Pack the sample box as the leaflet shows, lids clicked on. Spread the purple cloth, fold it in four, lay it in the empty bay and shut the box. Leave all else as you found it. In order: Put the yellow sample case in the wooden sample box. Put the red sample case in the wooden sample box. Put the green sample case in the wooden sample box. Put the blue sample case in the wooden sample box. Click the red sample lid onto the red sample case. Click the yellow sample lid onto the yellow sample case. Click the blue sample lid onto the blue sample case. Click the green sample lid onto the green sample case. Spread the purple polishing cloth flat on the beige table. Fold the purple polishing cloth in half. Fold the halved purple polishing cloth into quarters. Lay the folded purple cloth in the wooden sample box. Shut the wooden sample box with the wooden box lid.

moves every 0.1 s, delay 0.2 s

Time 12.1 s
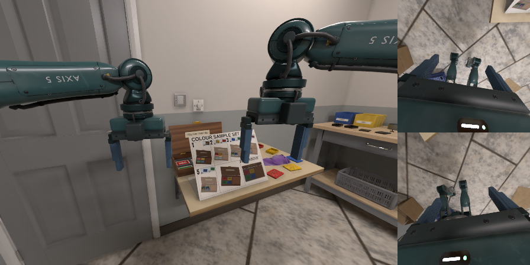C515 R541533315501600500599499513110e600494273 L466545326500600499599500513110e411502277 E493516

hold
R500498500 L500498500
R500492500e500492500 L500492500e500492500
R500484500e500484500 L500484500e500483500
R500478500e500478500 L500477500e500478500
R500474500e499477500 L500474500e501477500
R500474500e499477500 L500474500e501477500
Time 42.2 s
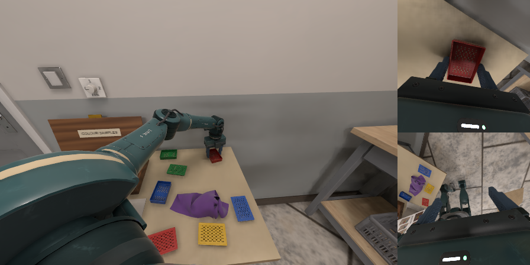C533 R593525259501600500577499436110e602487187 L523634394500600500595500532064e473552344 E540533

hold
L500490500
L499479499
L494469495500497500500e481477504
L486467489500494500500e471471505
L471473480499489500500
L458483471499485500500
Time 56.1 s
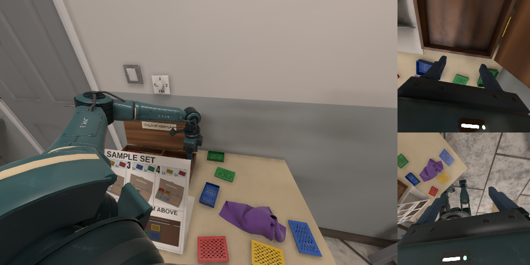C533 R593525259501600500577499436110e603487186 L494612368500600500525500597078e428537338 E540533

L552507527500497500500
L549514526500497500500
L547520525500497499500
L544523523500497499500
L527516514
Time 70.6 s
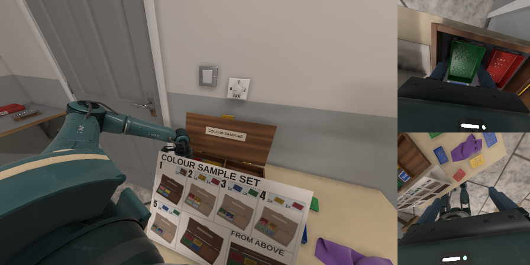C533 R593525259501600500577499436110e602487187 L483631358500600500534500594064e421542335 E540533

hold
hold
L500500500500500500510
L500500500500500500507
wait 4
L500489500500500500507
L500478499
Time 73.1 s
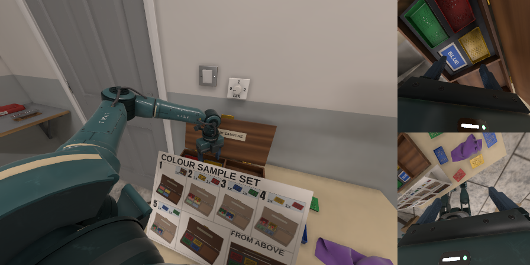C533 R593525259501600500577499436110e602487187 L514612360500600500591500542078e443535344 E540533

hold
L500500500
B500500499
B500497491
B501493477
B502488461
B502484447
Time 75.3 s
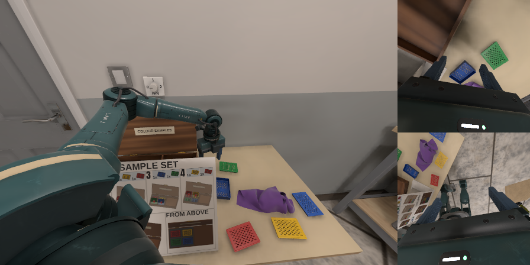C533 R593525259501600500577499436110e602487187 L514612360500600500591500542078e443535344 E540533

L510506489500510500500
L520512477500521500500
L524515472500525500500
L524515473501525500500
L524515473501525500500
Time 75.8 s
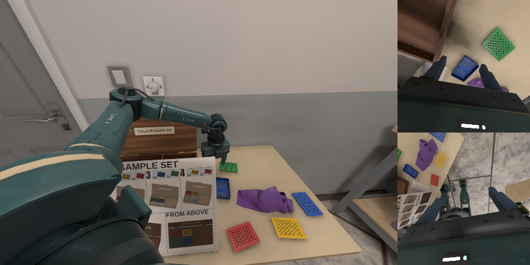C533 R593525259501600500577499436110e602487187 L520616352500600499598500520078e449536345 E540533

L522514474500523500500
L514509484500514500500
L505504494500505500500
hold
L500501501
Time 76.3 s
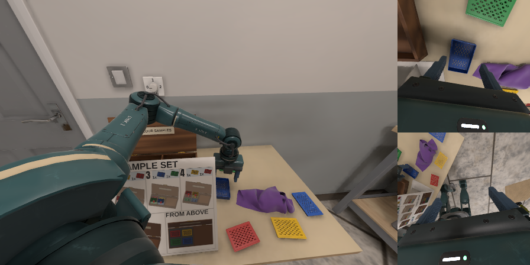C533 R593525259501600500577499436110e602487187 L529622342500600500599500488078e459539346 E540533

L500501501
hold
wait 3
L499500500
hold
hold
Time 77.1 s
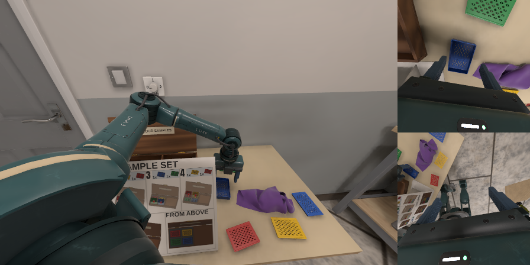C533 R593525259501600500577499436110e602487187 L529622343500600500599500488078e459539346 E540533

hold
L496510497
L493520494e500505500
L494523495
L498519498
L499516499500499500500
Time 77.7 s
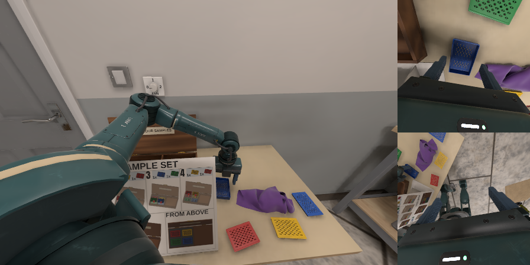C533 R593525259501600500577499436110e602487187 L527627341500600500599500488078e459541346 E540533

L499513500
L500507500
L500502500
hold
hold
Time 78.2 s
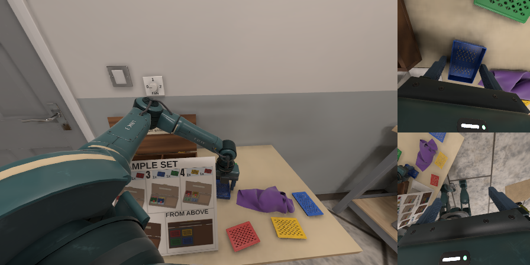C533 R593524259501600500577499436110e602487187 L527633341500600500599500489078e460543346 E540533

L500500500500500500478
hold
hold
hold
hold
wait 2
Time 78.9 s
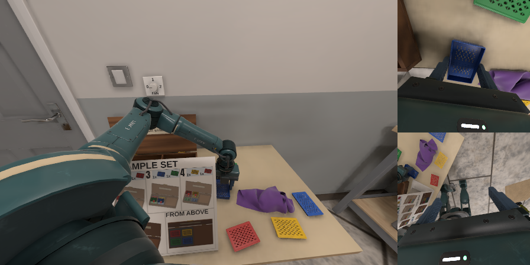C533 R593524259501600500577499436110e602487187 L527633341500600500599500489064e460543346 E540533

hold
L500489500
L499477500500498500500
L496468502500488500500
L491466505499477500500
L486471509499470500500
L483479511500468500500e478488497
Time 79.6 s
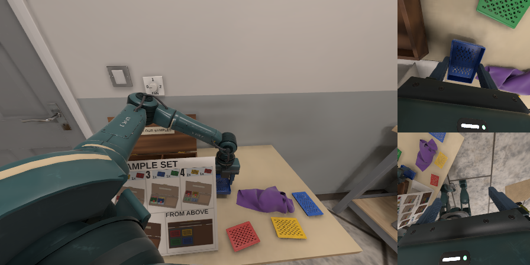C533 R593524259501600500577499436110e602487187 L525621342500600500600500506064e455538346 E540533

L483484511500467500500
L484487510500468500500
L487490509500472500500
L490492507500478500500
L494496504500488500500
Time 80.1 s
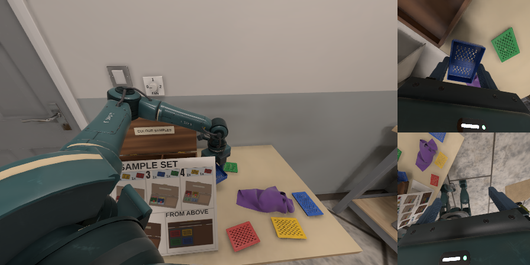C533 R593524259501600500577499436110e602487187 L516613347500600500580499560064e445535344 E540533

L498499501500496500500
hold
hold
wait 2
B498504504
B494510512
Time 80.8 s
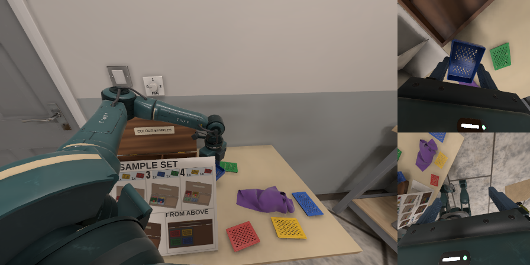C533 R593524259501600500577499436110e602487187 L515612348500600500573500568064e443535343 E540533

B489518520
B485524527
B482529532
B480531536
B479533538
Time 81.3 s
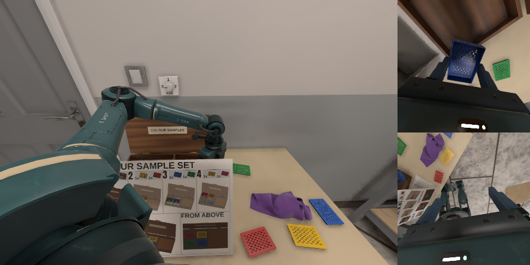C533 R593525259501600500577499436110e602487187 L515612348500600500573500568064e443535343 E540533

B479533538
B480531536
B482528532
B485523526
B489517519
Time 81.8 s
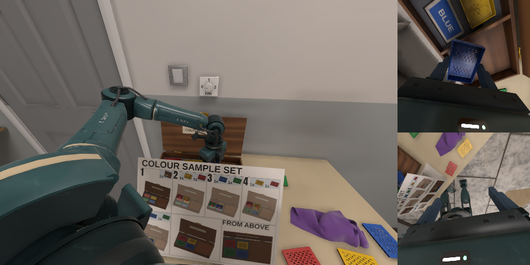C533 R593524259501600500577499436110e602487187 L515612348501600500573500568064e443535343 E540533

L501500500500500501500 B494509511
hold
hold
hold
hold
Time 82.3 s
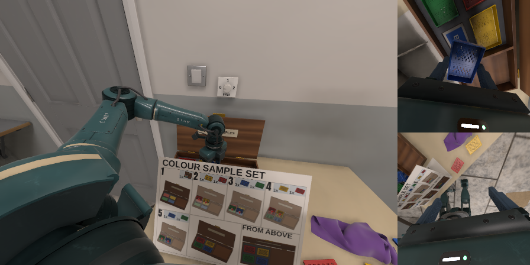C533 R593525259501600500577499436110e602487187 L515612348500600500573500568064e443535344 E540533

hold
hold
L492504504500488500500
L484508508500476500500
L480510510500471500500
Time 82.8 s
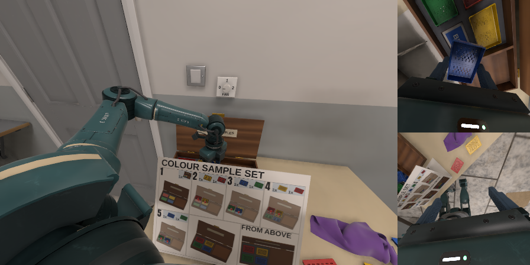C533 R593525259501600500577499436110e602487187 L514612349500600500569500573064e442535343 E540533

L481509510500471500500
L482509510500471499500
L483509510500473499500
L488506506500483500500
L496503502
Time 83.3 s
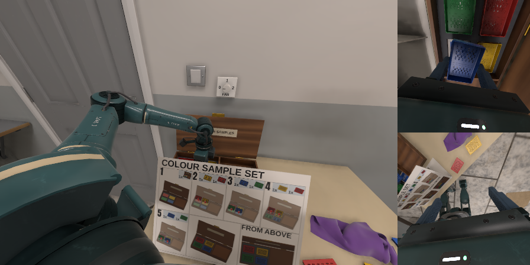C533 R593524259501600500577499436110e602487187 L504617354500600500523500597064e434538341 E540533

L500501500
L500501500500500500500
L500501500
hold
hold
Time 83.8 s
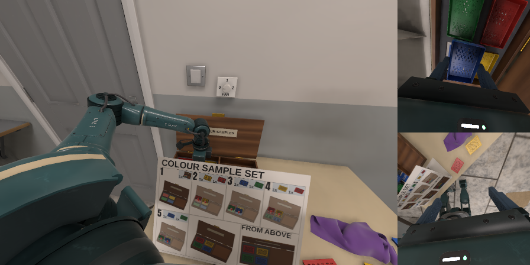C533 R593524259501600500577499436110e602487187 L503618355500600500517500599064e433539341 E540533

hold
hold
hold
L501500500
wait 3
L505501494
L509503488e509497503
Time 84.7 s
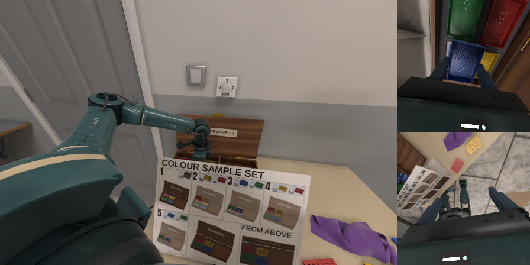C533 R593524259501600500577499436110e602487187 L503618355500600500517500599064e433539341 E540533

L511508486
L509514488500499500500
L505519492
L502519497
L500516500
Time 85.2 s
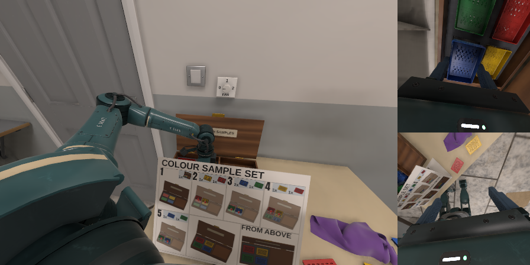C533 R593525259501600500577499436110e602487187 L507624349500600500516500599064e438540343 E540533

L500512500
L500509500
L500507500
L500506500
L500506500
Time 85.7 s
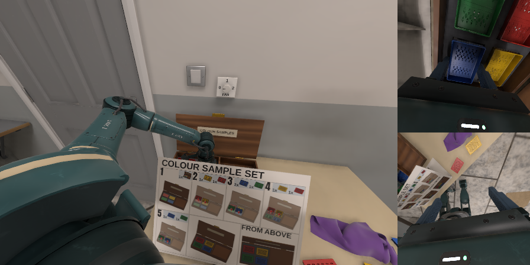C533 R593525259501600500577499436110e602487187 L508630349501600500516500599064e440542343 E540533

L500505500
hold
hold
hold
L500500500500500500500
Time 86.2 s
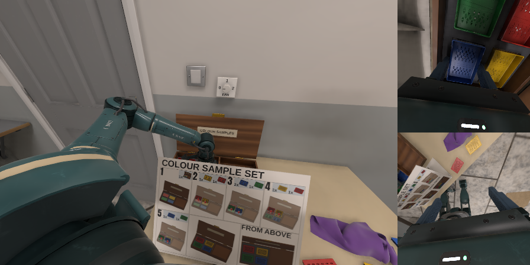C533 R593525259501600500577499436110e602487187 L507631349499600500516500599064e441542343 E540533

hold
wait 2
L500500500500500500510
L500500500500500500507
hold
hold
